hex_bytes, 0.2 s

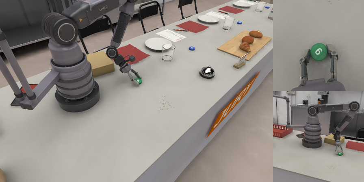R 15 573 739, 66 72 -21, -29 -1 -96, 43. Camera 590, 1 66 75, 100 -1 0

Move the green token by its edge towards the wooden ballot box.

800800800806807800F45
